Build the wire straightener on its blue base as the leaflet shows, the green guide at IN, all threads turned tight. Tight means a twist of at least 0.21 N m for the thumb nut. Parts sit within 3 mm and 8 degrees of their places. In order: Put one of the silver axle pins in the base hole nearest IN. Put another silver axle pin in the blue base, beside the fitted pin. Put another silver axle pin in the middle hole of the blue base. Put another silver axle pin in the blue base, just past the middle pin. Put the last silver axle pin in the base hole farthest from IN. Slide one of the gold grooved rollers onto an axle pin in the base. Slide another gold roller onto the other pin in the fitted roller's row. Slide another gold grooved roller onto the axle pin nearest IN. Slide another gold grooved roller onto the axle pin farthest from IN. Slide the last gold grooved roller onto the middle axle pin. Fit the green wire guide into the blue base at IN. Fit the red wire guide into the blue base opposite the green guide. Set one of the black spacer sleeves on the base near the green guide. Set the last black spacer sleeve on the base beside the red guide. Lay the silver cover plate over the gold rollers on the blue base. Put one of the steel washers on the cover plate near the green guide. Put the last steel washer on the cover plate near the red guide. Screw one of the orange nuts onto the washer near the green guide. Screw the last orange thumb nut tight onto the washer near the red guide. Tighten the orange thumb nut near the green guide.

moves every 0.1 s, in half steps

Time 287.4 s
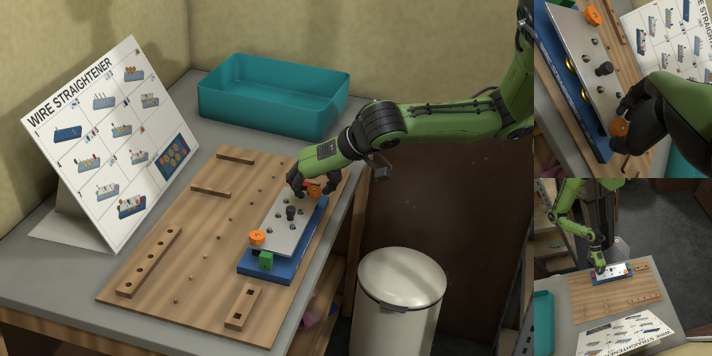C534 R529687517498591541400500497032t515524624i524571626m506571626r490540566e621647527

Rt500504500i500495500m500494500
Rt500499500i500494500m500494500
Rt500499500i500494500
Ri500494500m500494500
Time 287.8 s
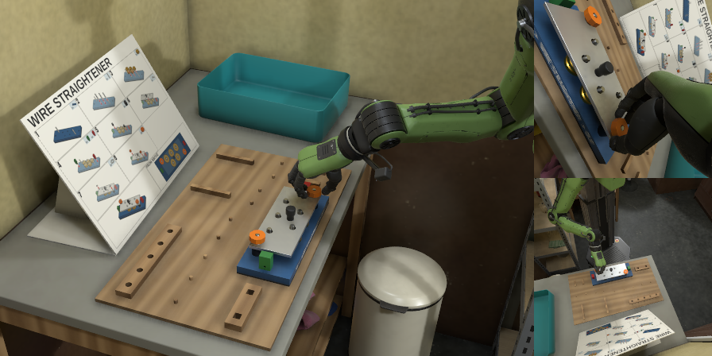C534 R528687517498591541400500497027t515524625i524566626m506566626r490540566e621647527

Ri500494500m500499500
Ri500494500
Rt500502500i500498499m500498499
Rt501515497i499492497m500491497r500500498
Rt502529491i498486495m500485494r500500497
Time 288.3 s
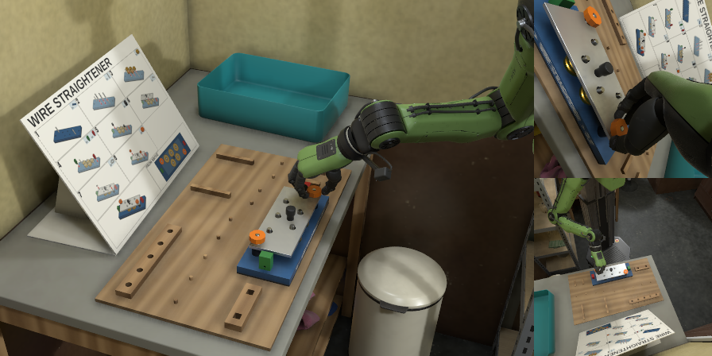C534 R528687517498591541400500497023t515525625i524563626m506564626r490540566e621647527

Rt504536485i497481492m499481491r500500497
Rr500500497
Rt503535486i497480493m499481491r500500497
Rt502534486r500500497
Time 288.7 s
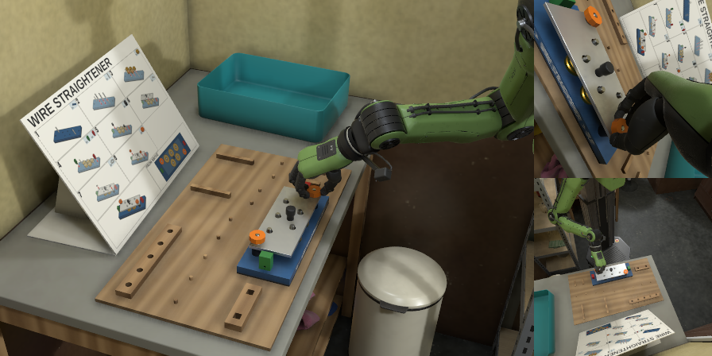C534 R528687516499591541400500497020t516527624i523562625m504563625r490540562e621647527

Ri497480492r500500497
R501502503498502499500
R501502503494514500500r500501497
R500500504487526499500
